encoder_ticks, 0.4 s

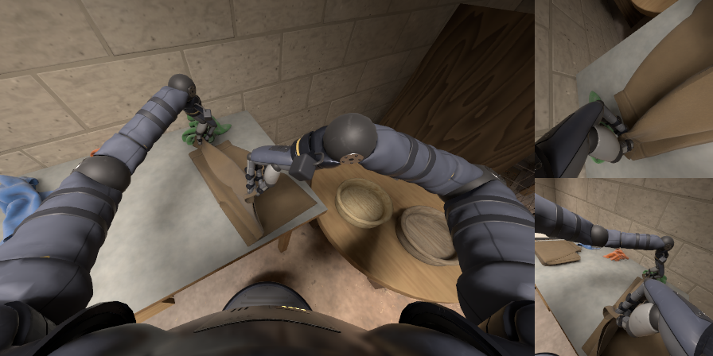R joints 68 36 -61 135 71 -67 49, 350 30 1027, -19 33 -93, 63 76 14, 0, tips 12 38 125, 21 51 126, 4 53 127, -12 47 121, -28 49 109. L joints 68 26 -53 59 54 -87 -21, 668 254 891, -21 40 -89, -71 57 42, 1, tips 15 -34 125, 21 -50 125, 6 -51 125, -13 -47 122, -28 -88 110. Torso joints 660. Base. Head 0 53. Camera 125 0 1364, 61 0 -80, 0 -100 0
2818,2462,1359,3582,2853,1281,2601,0,12,38,125,21,51,126,4,53,127,-12,47,121,-28,49,109,2826,2340,1446,2720,2660,1054,1811,1,15,-34,125,21,-50,125,6,-51,125,-13,-47,122,-28,-88,110,660,0,0,2048,2048,2647

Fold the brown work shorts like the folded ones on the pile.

2867,2348,1318,3574,2812,1237,2626,0,19,73,107,19,30,116,5,41,120,-13,48,121,-28,50,109,2814,2379,1470,2766,2687,1042,1801,0,19,-69,108,19,-29,115,5,-43,121,-13,-48,122,-28,-89,110,660,0,0,2048,2047,2647
